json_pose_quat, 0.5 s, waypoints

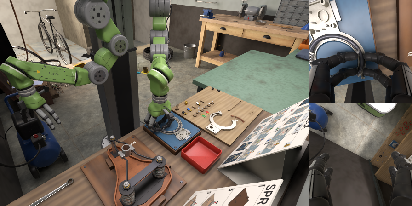R 69 -525 845, 0 0 -100, 87 50 0, 126, tips 18 -74 147, 18 74 147, -18 74 147, -18 -74 147. L 452 -160 834, 1 0 -100, -28 -96 0, 9, tips 18 13 130, 18 -13 131, -18 -12 131, -18 13 131. Base. Camera 838 -564 1365, -59 57 -58, 69 72 1
{"right": {"position": [0.069, -0.525, 0.845], "rotation": [0.002, -0.500, -0.866, -0.001], "gripper": 0.126, "thumb": [0.018, -0.074, 0.147], "index": [0.018, 0.074, 0.147], "middle": [-0.018, 0.074, 0.147], "ring": [-0.018, -0.074, 0.147]}, "left": {"position": [0.452, -0.160, 0.834], "rotation": [0.001, -0.990, 0.142, -0.006], "gripper": 0.009, "thumb": [0.018, 0.013, 0.130], "index": [0.018, -0.013, 0.131], "middle": [-0.018, -0.012, 0.131], "ring": [-0.018, 0.013, 0.131]}, "base": [0.000, 0.000, 0.000]}

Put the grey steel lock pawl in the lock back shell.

{"left": {"position": [0.452, -0.150, 0.848], "rotation": [0.001, -0.994, 0.112, -0.007], "gripper": 0.013, "thumb": [0.018, 0.014, 0.130], "index": [0.018, -0.014, 0.131], "middle": [-0.018, -0.014, 0.130], "ring": [-0.018, 0.014, 0.131]}}
